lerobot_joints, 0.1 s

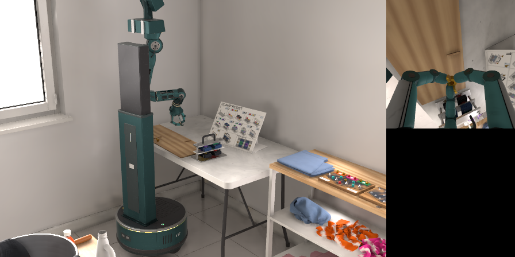R joints 38 -21 114 13 -114 18, 236 -92 144, 25 -18 -95, 53 -80 29, 13, tips 0 -13 136, 14 8 136, -13 7 136. Torso joints 842. Base. Camera -2329 -2419 1288, 72 62 -32, 65 -76 0
{"j1.pos": 38.3, "j2.pos": -20.8, "j3.pos": 113.9, "j4.pos": 12.7, "j5.pos": -113.7, "j6.pos": 18.1, "grip.pos": 9, "thumb_x.pos": 0.0, "thumb_y.pos": -13.1, "thumb_z.pos": 135.7, "index_x.pos": 14.1, "index_y.pos": 8.1, "index_z.pos": 136.4, "middle_x.pos": -12.9, "middle_y.pos": 7.5, "middle_z.pos": 136.1, "t1.pos": 842.1, "forward.pos": 0.0, "left.pos": 0.0, "turn_left.pos": 0.0}

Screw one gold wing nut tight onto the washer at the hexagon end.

{"j1.pos": 46.1, "j2.pos": -20.5, "j3.pos": 114.1, "j4.pos": 1.3, "j5.pos": -113.6, "j6.pos": 1.7, "grip.pos": 0, "thumb_x.pos": 0.0, "thumb_y.pos": -10.5, "thumb_z.pos": 134.2, "index_x.pos": 5.1, "index_y.pos": 5.1, "index_z.pos": 131.4, "middle_x.pos": -5.0, "middle_y.pos": 4.5, "middle_z.pos": 131.4, "t1.pos": 842.1, "forward.pos": 0.0, "left.pos": 0.0, "turn_left.pos": 0.0}
